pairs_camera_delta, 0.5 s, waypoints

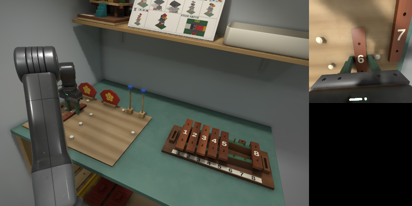R -432 38 995, -9 85 51, -92 -26 28, 46. Base. Camera 606, 9 -85 -51

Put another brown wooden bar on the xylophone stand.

position x=+2 y=-10 z=-6 rotation rx=-0.1 ry=+0.0 rz=+0.0 grip=-46 | base forward=+0 left=+0 turn_left=+0.0
